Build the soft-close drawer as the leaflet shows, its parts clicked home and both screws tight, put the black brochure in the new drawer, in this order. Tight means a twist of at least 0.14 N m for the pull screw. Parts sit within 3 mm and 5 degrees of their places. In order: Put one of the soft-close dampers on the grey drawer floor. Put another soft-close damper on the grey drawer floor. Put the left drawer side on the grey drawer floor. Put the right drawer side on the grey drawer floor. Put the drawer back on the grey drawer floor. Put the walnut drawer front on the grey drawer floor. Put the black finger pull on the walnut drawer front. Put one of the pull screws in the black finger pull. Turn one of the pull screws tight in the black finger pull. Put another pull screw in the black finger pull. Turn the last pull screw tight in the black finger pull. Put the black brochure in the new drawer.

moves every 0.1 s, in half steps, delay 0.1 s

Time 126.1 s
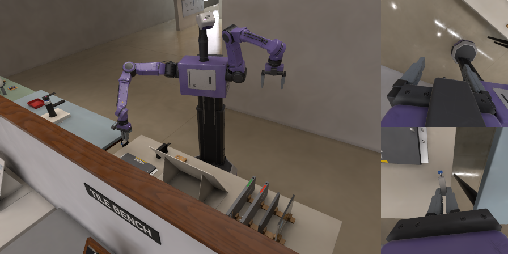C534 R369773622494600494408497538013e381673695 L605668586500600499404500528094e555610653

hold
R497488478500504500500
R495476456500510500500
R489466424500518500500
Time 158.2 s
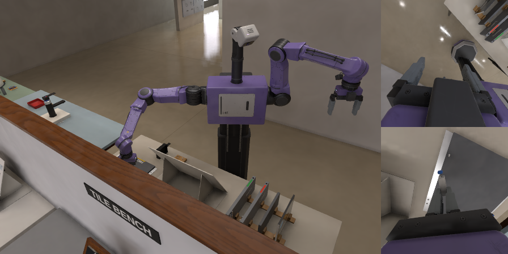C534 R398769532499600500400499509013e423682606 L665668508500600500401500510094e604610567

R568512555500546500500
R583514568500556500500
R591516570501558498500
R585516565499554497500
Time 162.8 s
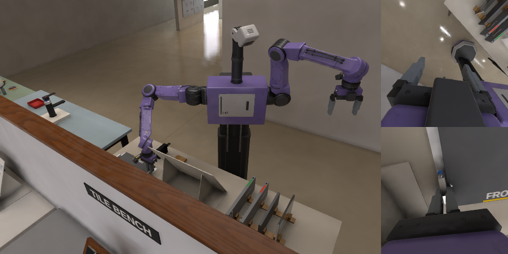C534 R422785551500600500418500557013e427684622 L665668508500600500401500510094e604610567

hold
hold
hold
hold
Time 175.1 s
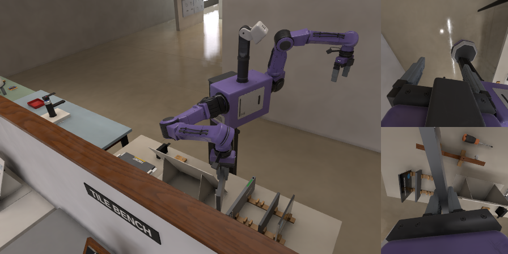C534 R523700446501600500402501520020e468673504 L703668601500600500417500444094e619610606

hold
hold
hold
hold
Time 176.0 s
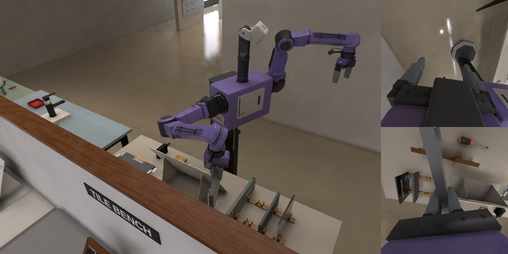C534 R514700449500600500403500526020e461673512 L703668592500600499414500449094e619610601

B500500437
R496498502 B500500429
B500500424
L501500502 B500500420
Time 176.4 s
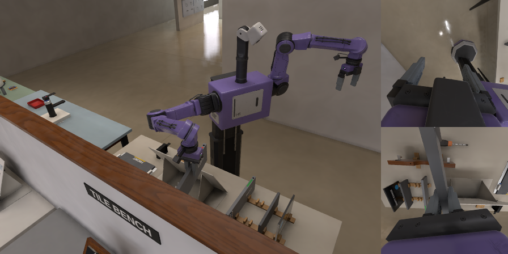C534 R484700460500600500410500543020e444673533 L697668565500600500406500466094e617610589

R500496503 B500500419
L500500500 B500500420
B500500424
B500500429
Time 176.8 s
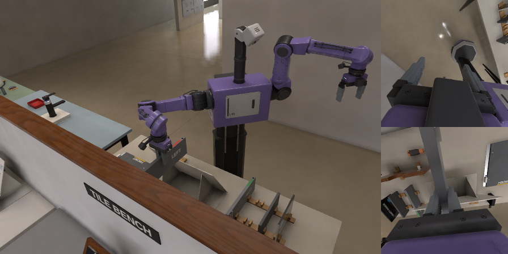C534 R452700481500600500422500563020e430673561 L683668534500600500401500488094e611610576

B500500437
L503500502 B500500446
R504496501 B500500457
L505500503 B500500469
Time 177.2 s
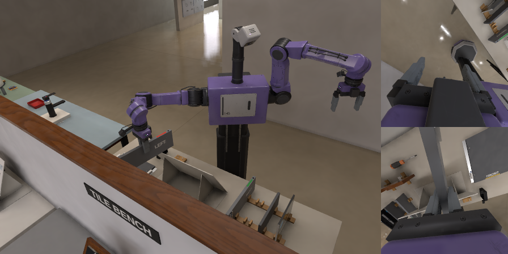C534 R432700502500600500434500575020e424673583 L669668513500600500400500506094e605610568

R506496499 B500500482
L505502503
R505496499 L505502503
hold
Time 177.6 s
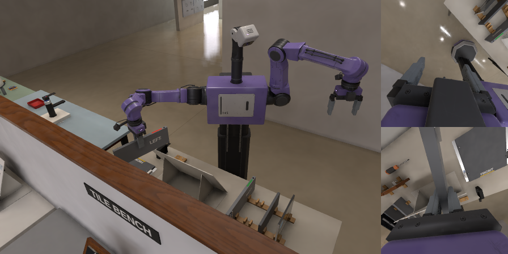C534 R427700508500600500438500578020e423673587 L665668508500600500401500510094e604610567

hold
R500498500
hold
hold
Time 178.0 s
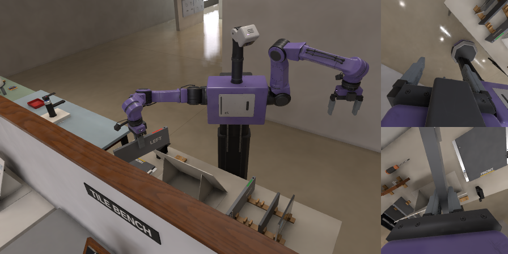C534 R428700507500600500438500578020e423673586 L665668509500600500401500510094e604610567

hold
R480490507500496500500
R455484514500490500500
R424480521500486500500
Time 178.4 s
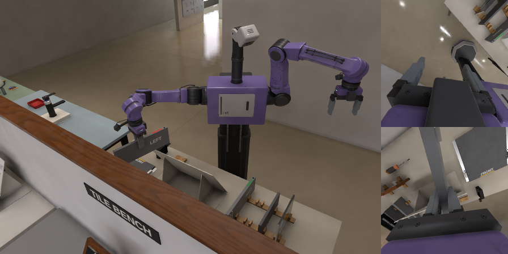C534 R426700508500600500437500577020e423673587 L665668509500600500401500510094e604610567

R407482525500482500500
R406494527500482500500
R414510525500482500500
R431532520499486502500
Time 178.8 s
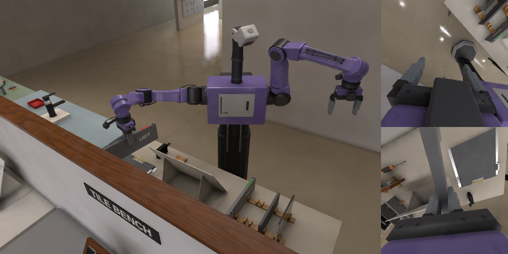C534 R410698512501600500428501570020e423673589 L665668509500600500401500510094e604610567

R444550517499488502500
R461570512501488503500
R474588508502490501500
R488606505500492500500
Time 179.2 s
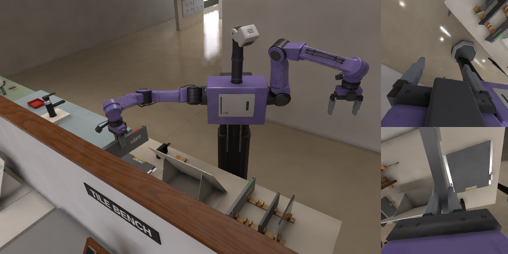C534 R400708515500600500423500564020e423676593 L665668509500600500401500510094e604610567

R496618502500494500500
R502622501
R503624502501494498500
R503624502
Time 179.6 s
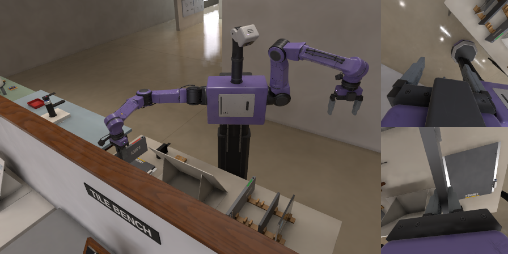C534 R399729515499600500421499561020e422679595 L665668509500600500401500510094e604610567

R503624502500494500500
R502618501500496500500
R502608501500496500500
R502588501
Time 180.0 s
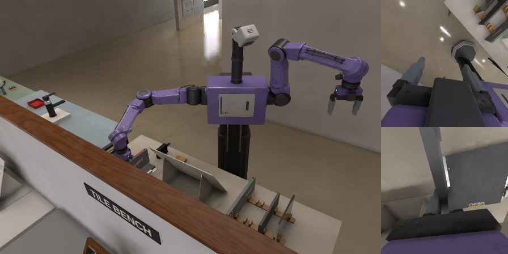C534 R399752515500600500419500558020e423681593 L665668509500600500401500510094e604610567

R504564500
R504536500
R504514500
hold
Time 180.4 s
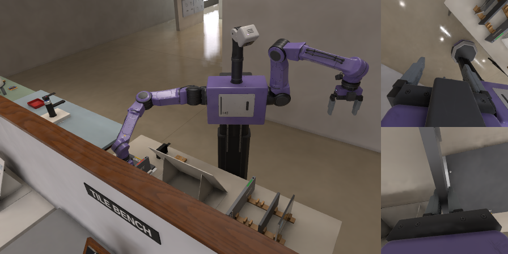C534 R399763515500600500418500557020e423681591 L665668509500600500401500510094e604610567

hold
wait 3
R502494501
hold
hold
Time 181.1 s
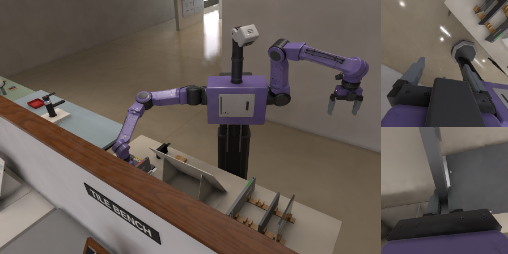C534 R399763515500600500418500557020e423681591 L665668509500600500401500510094e604610567

hold
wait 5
R505498519
R509498537
R512498560
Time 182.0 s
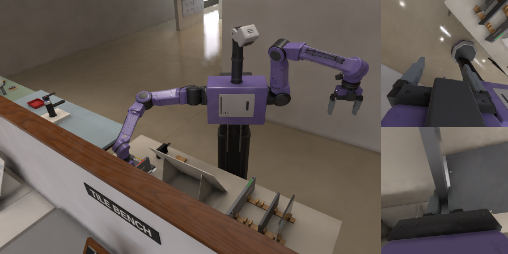C534 R399763516500600500418500557020e423682594 L665668508500600500401500510094e604610567

R514498568
R513500563
R510500547
R506502529
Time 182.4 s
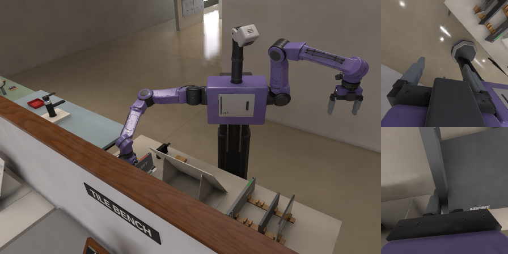C534 R401764528500600500418500557020e423684606 L665668509500600500401500510094e604610567

R503504515500498500500
R503512506
R502516504
R502512504
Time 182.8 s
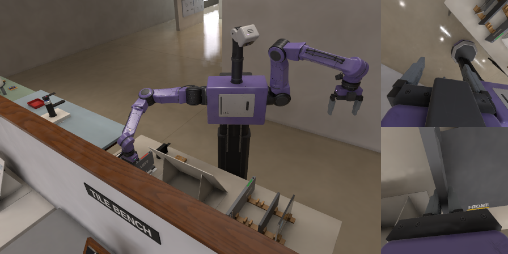C534 R402765530500600500418500557020e424685608 L665668509500600500401500510094e604610567

R500504500
hold
hold
hold
